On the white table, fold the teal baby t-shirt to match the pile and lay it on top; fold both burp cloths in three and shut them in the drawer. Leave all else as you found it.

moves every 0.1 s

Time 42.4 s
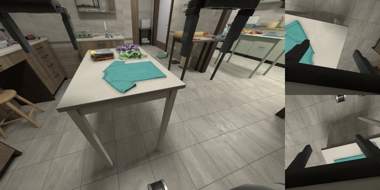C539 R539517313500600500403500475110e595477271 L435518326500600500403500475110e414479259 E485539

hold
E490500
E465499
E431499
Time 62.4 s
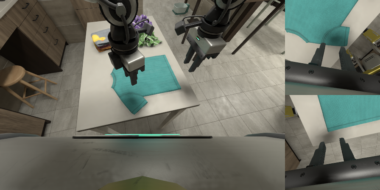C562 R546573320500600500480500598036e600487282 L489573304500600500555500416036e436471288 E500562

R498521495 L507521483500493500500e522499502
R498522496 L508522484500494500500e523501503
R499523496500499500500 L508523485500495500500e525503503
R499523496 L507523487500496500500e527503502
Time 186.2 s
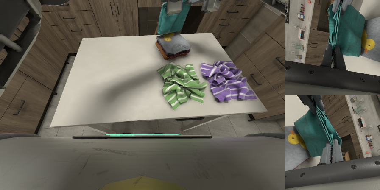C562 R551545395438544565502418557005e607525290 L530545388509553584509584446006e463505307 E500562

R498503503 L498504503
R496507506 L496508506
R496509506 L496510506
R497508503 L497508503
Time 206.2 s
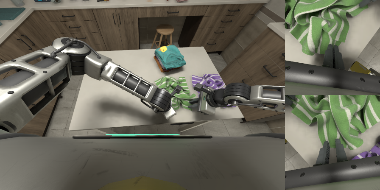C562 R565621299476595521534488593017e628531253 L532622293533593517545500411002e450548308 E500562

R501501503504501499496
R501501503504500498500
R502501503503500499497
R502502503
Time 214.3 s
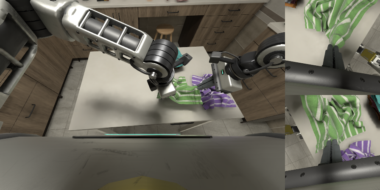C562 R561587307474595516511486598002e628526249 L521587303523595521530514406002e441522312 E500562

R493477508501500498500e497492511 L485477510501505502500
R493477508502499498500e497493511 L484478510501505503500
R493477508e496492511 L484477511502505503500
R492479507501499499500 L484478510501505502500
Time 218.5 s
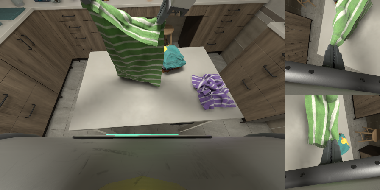C562 R514540342477587545496453588002e594498294 L462527340518587546504547412002e391502285 E500562

R493500517503500500500 L492498517503500500500
R493500519503500500500 L492498519
R493499521503500500500 L492498521502500500500
R494500523e489499506 L493499523503500500500
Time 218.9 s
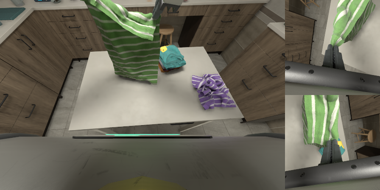C562 R510540350477585548496450586002e590499297 L459526348518585549504549413002e391503286 E500562

R494500525502500500500 L493499524503500500500
R493499526503500500500 L493499526503500500500
R493500528503500500500 L493499528503500500500
R494500530503500501500 L493499530503500500500
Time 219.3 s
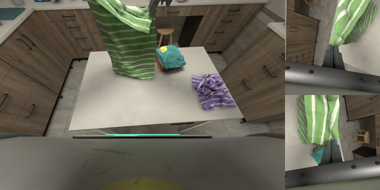C562 R508540362477583551496447585002e584500301 L456525360519583552504553415002e393505288 E500562

R494500531503500501500 L493499531503500501500
R494500532503500500500 L493499532503500501500e511498509
R494500533503500500500 L493499534503500500500
R495500535503500500500 L494498535
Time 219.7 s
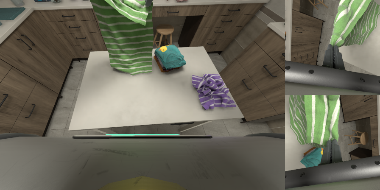C562 R505540377477581554496444583002e576503305 L453525374518581555504556417002e398504293 E500562

R496499533 L495499533502500500500
R498500520 L497500520
R499500506501500500500
hold
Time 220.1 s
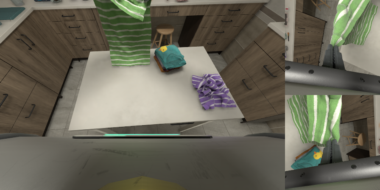C562 R504540386477580555496443582002e569504307 L451525383518580556504557418002e403505296 E500562

L500499499501500500500
hold
hold
L500500500
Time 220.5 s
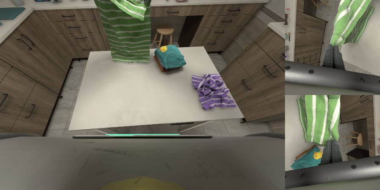C562 R504540386477580555496443582002e570505307 L451525383518580557504558418002e402505296 E500562

hold
hold
hold
hold
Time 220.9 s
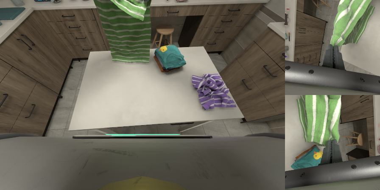C562 R504540386477580555496443582002e569504307 L451525383518580557504558418002e402505296 E500562

hold
hold
hold
hold
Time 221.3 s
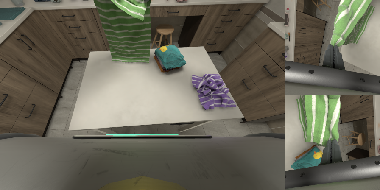C562 R504540386477580555496443582002e570504307 L451525383518580557504558418002e402505296 E500562

hold
hold
hold
hold
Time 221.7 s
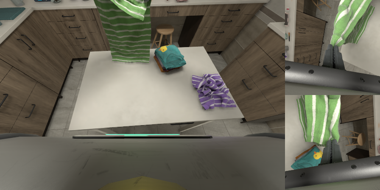C562 R504540386477580555496443582002e570504307 L451525383518580557504558418002e402505296 E500562

hold
hold
hold
hold
R499490504 L500491504
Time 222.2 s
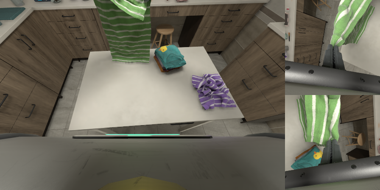C562 R504540386477580555496443582002e570504307 L451525383518580557504558418002e402505296 E500562

R499482508 L500482507
R500481507 L500481507
R500485506 L500485506
R499489505 L499489505
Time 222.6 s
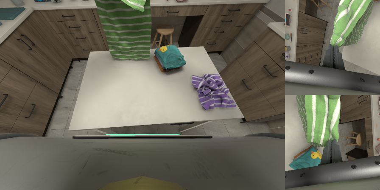C562 R504533389477580555496443582002e565502307 L451517386518580557504557418002e407502298 E500562

R500493503 L499493503
hold
hold
R500502498 L500501498499500500500
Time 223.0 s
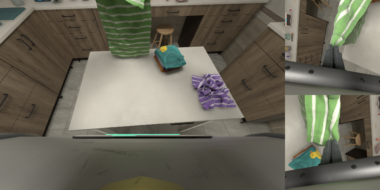C562 R504531389477580555496443582002e564502307 L451515387518580557504558418002e408501298 E500562

R500503496498500500500 L500503496498500500500
R501506492 L501505492498500500500
R500508488498500500500 L501508489498500500500
R501510485497500500500 L500510486498500500500
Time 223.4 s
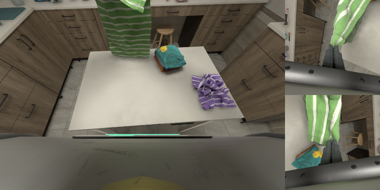C562 R504533386477582553496445583002e567502307 L452518384518582555504555417002e406501297 E500562

R501511484497500500500 L500512483497500500500
R501513482498500500500 L501513481497500500500
R501514481498500500500 L501514481498500500500
R502514481497500499500e512500497 L501514481498500500500
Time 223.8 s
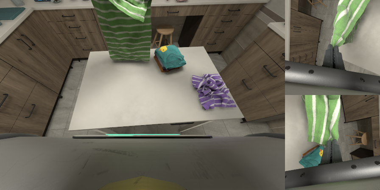C562 R504539378477583550496448585002e573503306 L452523376518583552504552415002e400504294 E500562

R501514481497500499500e511500497 L501514481497500500500
R501515480496500500500e511501497 L501515480495500499500
R501517479494500500500 L501517478494500499500
R501519478493499500500 L502518476494500500500
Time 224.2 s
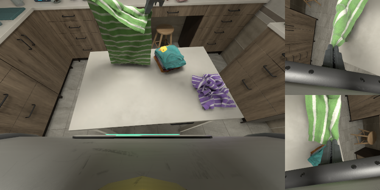C562 R504546369477586545496453588002e577503305 L452530367519586547505547412002e395506291 E500562

R501521476493500499500 L501520474493500500500
R502522474493500499500 L501522473493501500500
R501523474494500500500 L501523472493501499500
R501525473494500500500 L502524470493500499500e489506490
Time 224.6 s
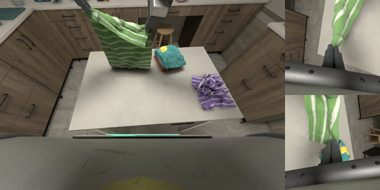C562 R505556358478591536496462592002e581506304 L453540355519591538504538407002e391510287 E500562

R501525472493500500500 L502524469493500500500e490504490
R502525472493500500500 L502524469493500500500
R502525472493499499500 L502525470493500500500
R502524473493499499500 L502524470493500500500
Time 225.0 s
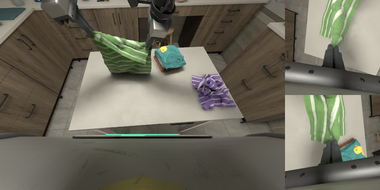C562 R506567346478594527495472596002e584510304 L453551341519594528505528404002e386513283 E500562

R501522474493500500500 L501523470493500499500
R501521475493500500500 L501522471493500499500
R501519475493500499500 L501521472493500500500
R501517476492500499500e501504500 L502519474493500500500
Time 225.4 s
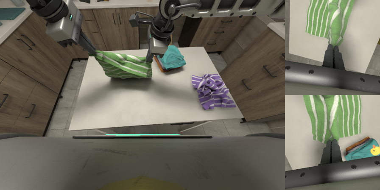C562 R506576334479596517495482598002e586514304 L454561328520596519505518402002e383517279 E500562

R502516477492500499500 L502518474492500500500
R502515478492500499500 L501517474491500500500e497504496
R501515478491500499500 L501517475491501500500e497502496
R501515478491500499500 L501517475491500500500
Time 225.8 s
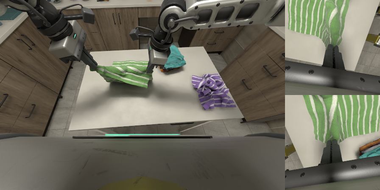C562 R507583324480598505495494600002e587517304 L454569317520598507505506400002e381519277 E500562

R501514478491500499500 L501517475491500500500
R501514478491500499500 L501516475491500500500
R501513479492500499500 L502516476491500500500
R501513479492500499500 L502516476491500500500
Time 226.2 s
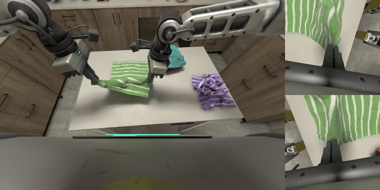C562 R507589314481598492495507600002e587521304 L455576305520598493505492400002e380522276 E500562

R501512480491500499500 L501515476491500500500
R501512480491499499500 L501514476492500500500
R501511481492499499500 L501514477492500500500
R501510480491500499500 L501514477491501500500
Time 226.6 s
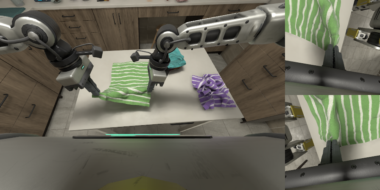C562 R508595306483596479495520598002e586525304 L455583295519596481505480402002e379525275 E500562

R501509481491500499500 L502513478491501500500
R501509482492500499500 L502512478491500500500
R501508484492500499500 L501511479492500500500e501501501
R501504489 L500507487495500500500
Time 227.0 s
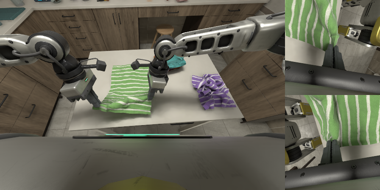C562 R508599297484593467495533594002e586529305 L456588285519593468504467406002e380527275 E500562

hold
hold
hold
hold
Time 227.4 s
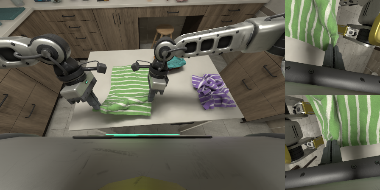C562 R508599296484593466495534594002e586529305 L456589284519592467504465406002e379526275 E500562

hold
hold
R500511501 L500512498501500501500
R499521502500500499500e494508502 L501524495503500501500
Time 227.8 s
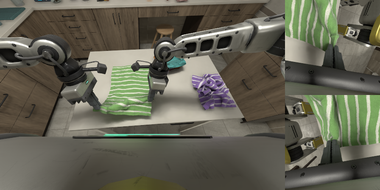C562 R508600297484593466495534594002e585530305 L456591284519593468505466406002e380527276 E500562

R499524503e494508502 L501527494503500501500
R500522503501500499500 L500526494503500501500
R500521502 L500525494503501501500
R500519501501500500500 L500524495503501500500
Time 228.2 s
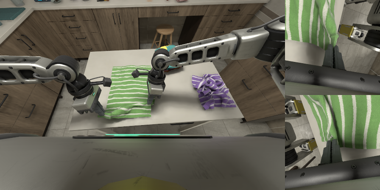C562 R508611298486593466496533594002e583535305 L456603281517594472504471405002e380532276 E500562

R500517502501499500500 L500522496503500500500
R500515502501499499500 L500520496503500501500
R500512502501500499500 L500516497503500501500
R500509501501500499500 L500513498503500501500
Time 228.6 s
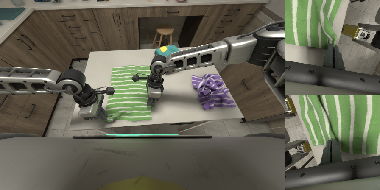C562 R508617299487594468495532595002e581538305 L456612280516596476505475403002e381536276 E500562

R500506501 L500509499503500501500
R500504501501500499510 L500506499503500501500
R500502500501500500507
R500500500500500500500 L500501500501500500500
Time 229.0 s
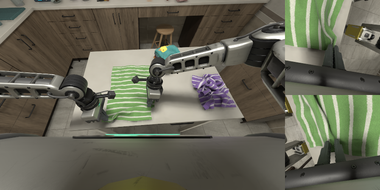C562 R508619299488594469495530595008e580539306 L456615279515597480505479402002e381537276 E500562

R500500500500500500497
R500500500500500500500
R500500500500500500506
R500500500
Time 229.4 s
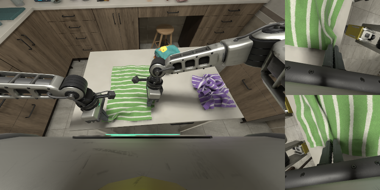C562 R508619299488594469495531595006e580539306 L456615279515597480505479402002e381537276 E500562

hold
R500500500500500500507
hold
R500500500500500500507
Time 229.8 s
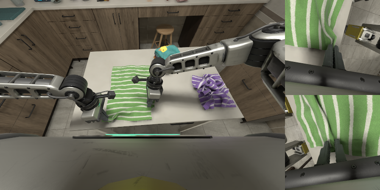C562 R508619299488594469495531595014e580539306 L456615279515597480505479402002e381537276 E500562

hold
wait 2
R500499500
R500494501
R500487501500500500504
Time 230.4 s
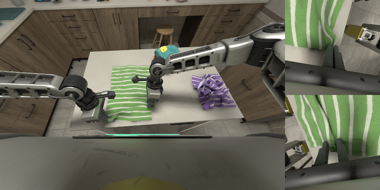C562 R508618299488594469495531595021e580538306 L456615279515597480505479402002e381537276 E500562

R500482501
R500480501
R500483499506500499500
R501486494511500497504
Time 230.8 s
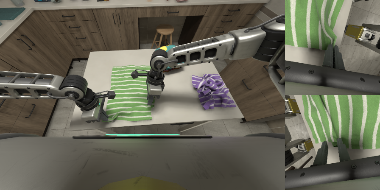C562 R508611300488595470495529596025e582533306 L456615279515597480505479402002e381537276 E500562

R501488488513499497500
R501489482514499497500
R501489476514499497500
R501491474512500497500e485488506
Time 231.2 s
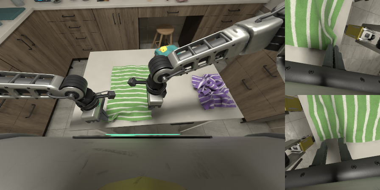C562 R508605291493600493495506600029e579527307 L456615279515597480505479402002e381537276 E500562

R500495483507500498500e487493504
Re495497502
R500500500500500500500
R500500500
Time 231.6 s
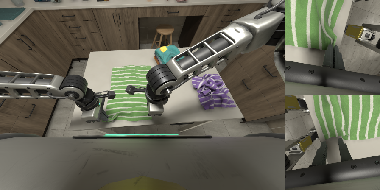C562 R508604287495600500495500600029e576525308 L456615279515597480505479402002e381537276 E500562

hold
hold
hold
R500511497501500499500
R499522494501500498500
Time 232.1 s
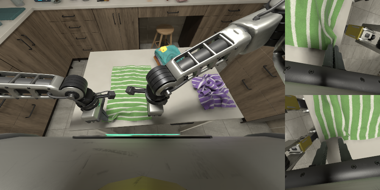C562 R508604287495600500495500600029e575526309 L456615279515597480505479402002e381537276 E500562

R498524494501500498500
R499522496501500498500
R500519497501500498500
R500515498501500498500
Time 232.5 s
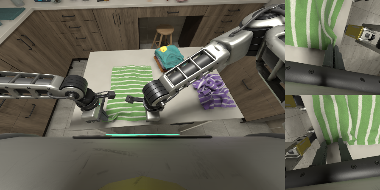C562 R508615285498600501495498600029e570533309 L456615279515597480505479402002e381537276 E500562

R500512499
R500511499
R500510500
R500508500
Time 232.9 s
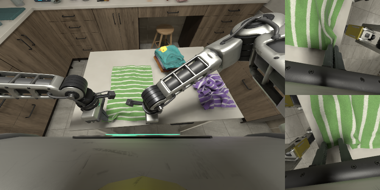C562 R508621284500600502495498600029e569537309 L456615279515597480505479402002e381537276 E500562

R500506500
R500504500
hold
R500500500500500500497
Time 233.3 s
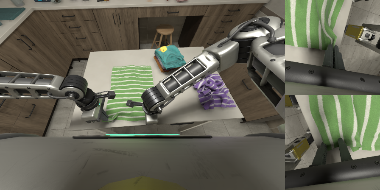C562 R508623284500600502495498600029e568538309 L456615279515597480505479402002e381537276 E500562

R500501501
R500501502500500500495
R500500503501500500500
R500500504501500500496
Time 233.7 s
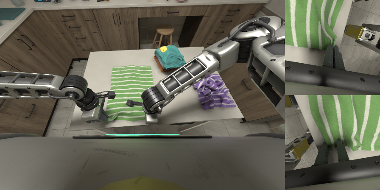C562 R508623285500600502495498600021e568538309 L456615279515597480505479402002e381537276 E500562

R500501503501500500500
R499500503501500500495
R500500503501500500500
R500501503502500500497
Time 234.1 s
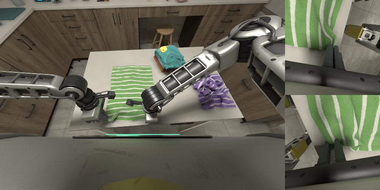C562 R508623286500600503495496600012e568537309 L456615279515597480505479402002e381537276 E500562

R500501502502500500500e496497501
R500500502502500500497
R500501502502500500500
R500501502501500500507
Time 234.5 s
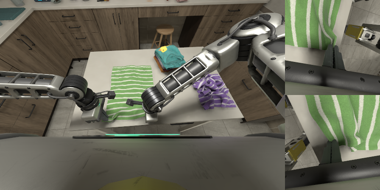C562 R508623287500600507495493600000e568536309 L456615279515597480505479402002e381537276 E500562

hold
hold
R500500500500500500495
hold
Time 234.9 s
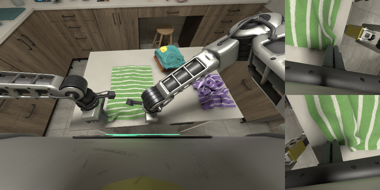C562 R508623287500600507495493600000e568536309 L456615279515597480505479402002e381537276 E500562

hold
hold
R500501500
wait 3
R500495500498500500500
R500490500496500500500
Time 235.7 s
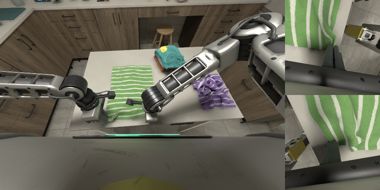C562 R508622287500600506495494600000e568536309 L456615279515597480505479402002e381537276 E500562

R500488500495500500500
R499489500496500500512
R499490500
R500491501499500499513
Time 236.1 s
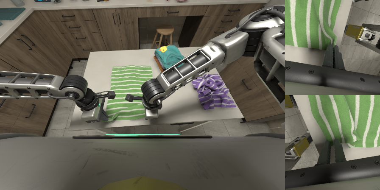C562 R508618287500600501495499600012e570533309 L456615279515597480505479402002e381537276 E500562

R500492503
R499493504500500500512
R499493504
R499494504
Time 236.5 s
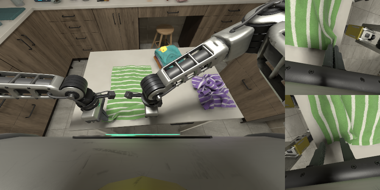C562 R507614289500600500495500600037e570530310 L456615279515597480505479402002e381537276 E500562

R499497503
hold
R500500500
hold
R500501500500500500496
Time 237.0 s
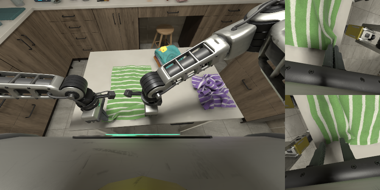C562 R507613290500600500495500600037e570530310 L456615279515597480505479402002e381537276 E500562

R500508499500497500500
R500515497500495500500
R499515498500496500500
R499512499
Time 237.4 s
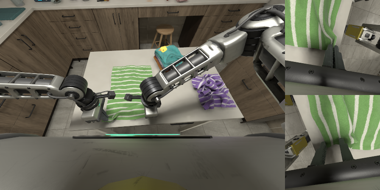C562 R507618289500600500490500599033e569533310 L456615279515597480505479402002e381537276 E500562

R500510500
R500509500
R500508500
R500506500
